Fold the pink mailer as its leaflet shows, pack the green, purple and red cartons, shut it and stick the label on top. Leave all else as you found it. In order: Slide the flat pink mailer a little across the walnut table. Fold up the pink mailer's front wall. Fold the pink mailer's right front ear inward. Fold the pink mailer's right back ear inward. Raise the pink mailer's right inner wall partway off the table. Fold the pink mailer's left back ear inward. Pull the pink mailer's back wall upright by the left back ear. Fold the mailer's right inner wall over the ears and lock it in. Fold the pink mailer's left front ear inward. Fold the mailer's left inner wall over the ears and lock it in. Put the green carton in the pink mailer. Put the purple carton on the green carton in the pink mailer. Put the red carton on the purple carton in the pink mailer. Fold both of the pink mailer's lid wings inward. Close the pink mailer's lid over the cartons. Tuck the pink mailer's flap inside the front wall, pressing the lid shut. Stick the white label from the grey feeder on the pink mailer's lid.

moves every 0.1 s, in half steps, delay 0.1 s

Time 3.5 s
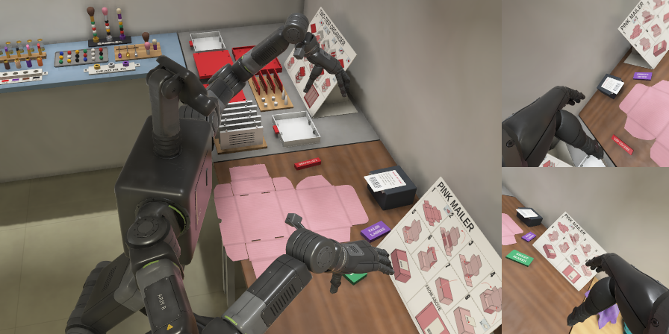C540 R559741445518598510587479545096t515488623i521606624m504606625r487607622l472604602e476718375 L560738622500600500401500514096t515512623i521394624m504394625r487393622l472396602e483743642

hold
hold
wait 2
R499500497
hold
hold
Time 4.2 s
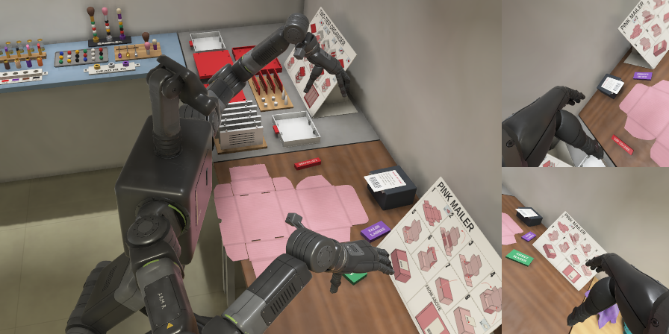C540 R559741445518598509587479545096t515488623i521606624m504606625r487607622l472604602e475717375 L560738622500600500401500514096t515512623i521394624m504394625r487393622l472396602e483743642

R501498498
B497501503
B489504509
B477508518
B465512527
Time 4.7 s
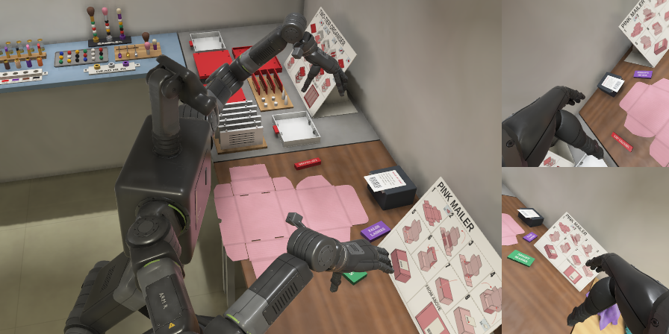C540 R559742447518598510586480546096t515488623i521606624m504606625r487607622l472604602e475718376 L557738624499600500401499512096t515512623i521394624m504394625r487393622l472396602e480743643

B455515535
B447518541
B442519546
B439520549
B437520550
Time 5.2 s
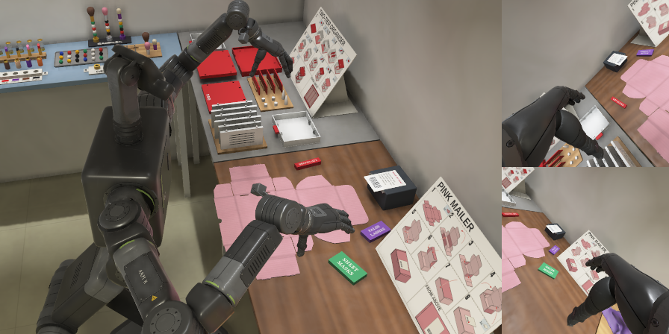C540 R540741475517598512579479558096t515488623i521606624m504606625r487607622l472604602e469717391 L512738650500600500400500498096t515512623i521394624m504394625r487393622l472396602e439743656

B438519549
B442518546
B448517542
B456515535
B465512528
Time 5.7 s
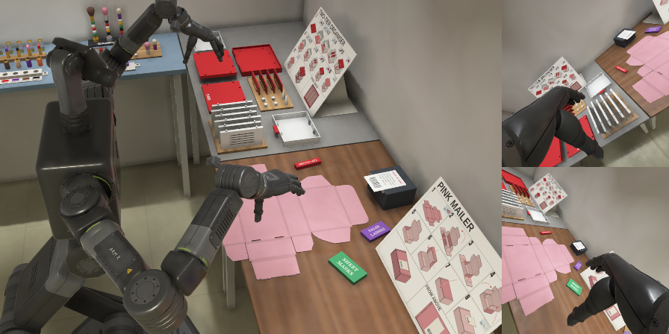C540 R514741503515598515568479570096t515488623i521606624m504606625r487607622l472604602e459718408 L458737671501600500402501481096t515512623i521394624m504394625r487393622l472396602e384743664

B476508519
B487504510
R508502497
hold
hold
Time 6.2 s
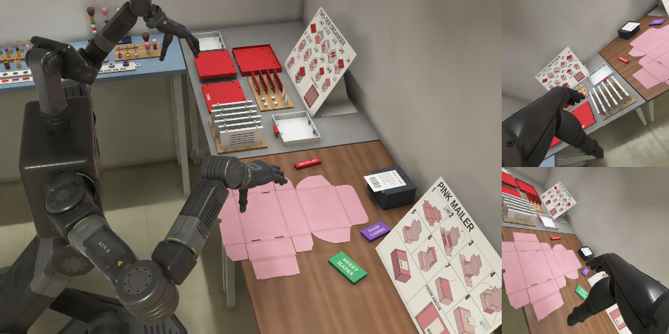C540 R507741510514598515565479573096t515488623i521606624m504606625r487607622l472604602e455718414 L442738675500600500403500476096t515512623i521394624m504394625r487393622l472396602e364742665

hold
hold
hold
hold
hold
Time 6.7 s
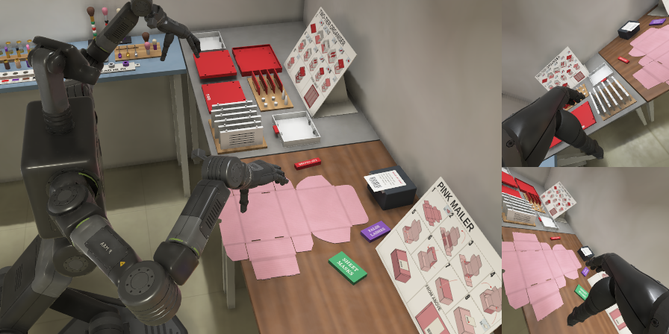C540 R507741510514598515565479574096t515488623i521606624m504606625r487607622l472604602e455717414 L443738675500600500403500476096t515512623i521394624m504394625r487393622l472396602e364743665

hold
Rm500498500
Ri498500500m500481499r500489501l500498501
Ri496500500m500456485r500458494l502476507
Ri495500500m502444462r502436467l506446496
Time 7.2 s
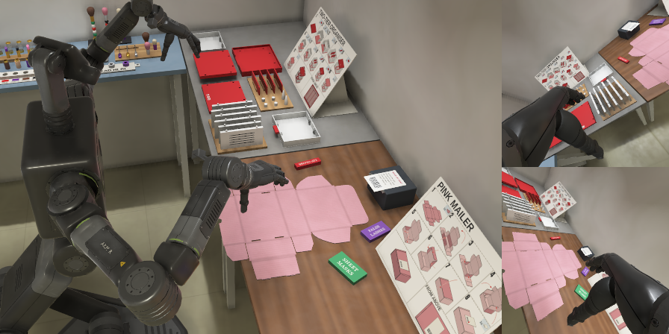C540 R507741510514598515565479573096t515488623i520606624m504595625r487600622l472603603e455717414 L443738675500600500403500476096t515512623i521394624m504394625r487393622l472396602e364743665

Rm502457456r503448447l507438468
Ri498500500m502481468r502475453l504461454
Rl502487462
Rm500499494r500500493l500501483
Rm500500495r500501497
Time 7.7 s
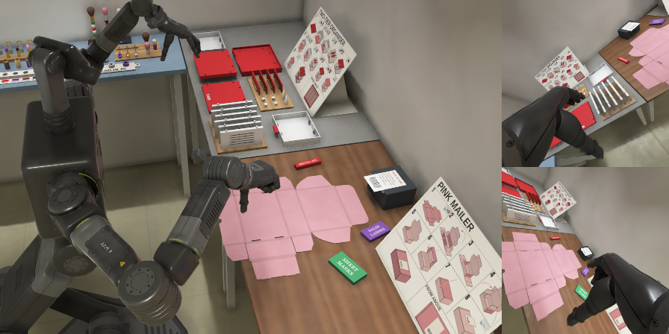C540 R507741510514598515565479573072t515488623i516605624m506544579r490540568l478539563e455718414 L443738675500600500403500476096t515512623i521394624m504394625r487393622l472396602e364743665

Rr500500498l501500498 Lm500502500
Rr500500499 Li498500500m500519499r500511501l500502501
Li496500500m500544485r500542494l502524507
Li495500500m502556462r502564467l506554496
Lm502543456r503552448l507562468
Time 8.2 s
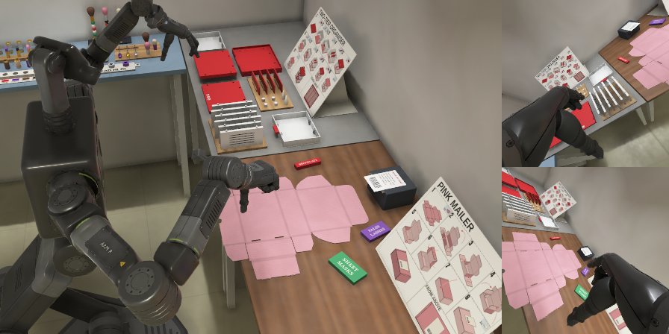C540 R507741510514598515565479573072t515488623i516605624m506544574r490540566l479539560e455718414 L443738675500600500403500476087t515512623i518395624m504426618r487421621l473409608e364743665

Li498500500m502519468r502525453l504539454
Lr501504475l502513462
Lm500501494l500499483
Lm500500495r500500497
R500498500 Ll501500498
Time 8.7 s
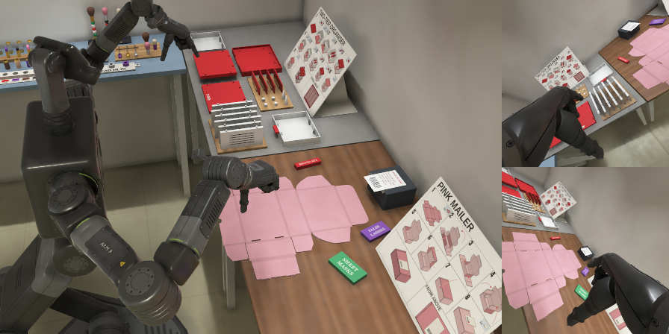C540 R507741510514598515565479573072t515488623i516605624m506544574r490540566l479539560e455718414 L443738675500600500403500476072t515512623i516395624m506457577r490460568l478461561e364743665

R498498506505500504500
R493498512511502509500
R489496522519504516500
R483492532526506521500
R480488539532506528500
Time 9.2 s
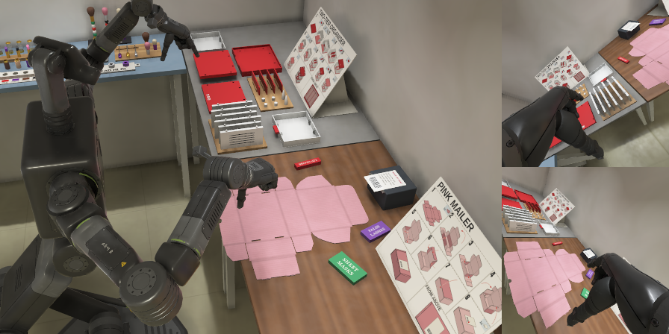C540 R505741514506597525568478570072t515488623i516605624m506544574r490540566l479539560e455718414 L443738675500600500403500476072t515512623i516395624m506456574r490460566l479461560e364743665

R477484547539508537500
R475476552548510547500
R476466555554514554500
R478454554557516562500
R484446552560516571500
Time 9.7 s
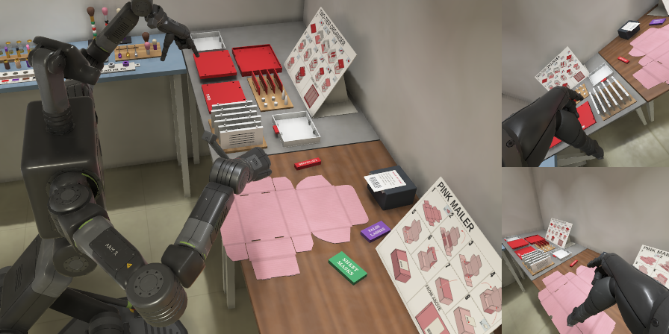C540 R498734529475575561582483554072t515488623i516605624m506544574r490540566l479539560e457721416 L443738675500600500403500476072t515512623i516395624m506456574r490460566l479461560e364743665

R492436546565518580500
R507430535567520590500
R523424522571520597500
R542426508574520605500
R564434491577520615500
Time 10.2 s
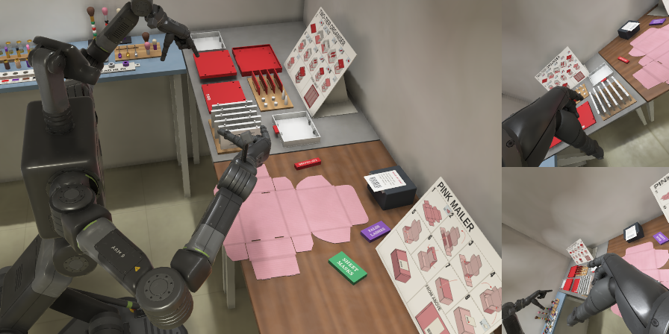C540 R498713540459496591587526541072t515488623i516605624m506544574r490540566l479539560e460727418 L443738675500600500403500476072t515512623i516395624m506456574r490460566l479461560e364743665

R583448475579518620500
R597470463580516623500
R601496459578514622500
R596516461575510619500
R575530474571504608500e511528520
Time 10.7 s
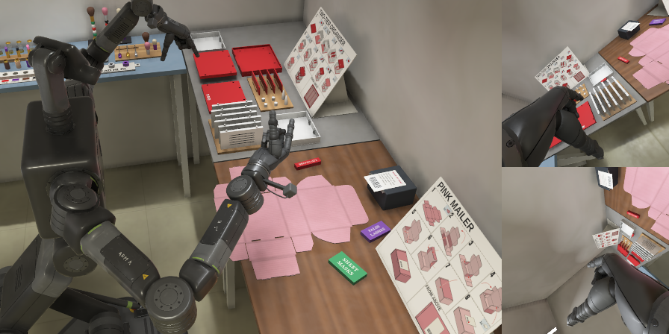C540 R524702531524424560539564566072t515488623i516605624m506544574r490540566l479539560e462738422 L443738675500600500403500476072t515512623i516395624m506456574r490460566l479461560e364743665

R552536493566500598500
R530534512562494587500e517518526
R511532526558488580500e518514529
R503530536558486575500e521510532
R501532541561486579500e524512538
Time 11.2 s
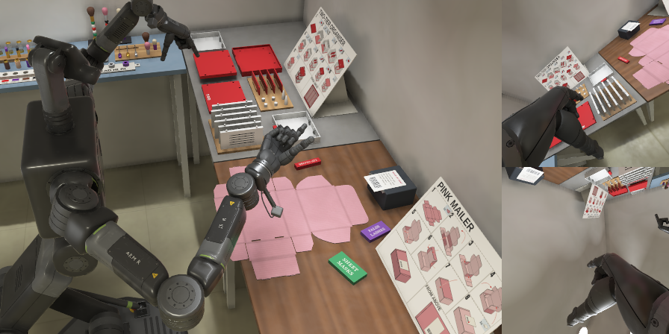C540 R536712532581446523492529595072t515488623i516605624m506544574r490540566l479539560e466744428 L443738675500600500403500476072t515512623i516395624m506456574r490460566l479461560e364743665

R506546543565488591500e525520545
R511564541567494602500e523530550
R515580538563500605500
R511588530551506598500
R511598522539510591500e506542543
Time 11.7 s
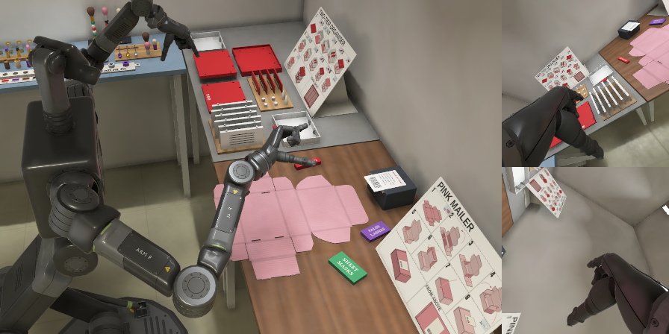C540 R539730543597517516492462592072t515488623i516605624m506544574r490540566l479539560e472750440 L443738675500600500403500476072t515512623i516395624m506456574r490460566l479461560e364743665

R509606515528512585500e502548544
R506616507517514580500e497548544
R500622500508516577500e494546541
R489624496501514574500e491544539
R479622494498510570500e490544537
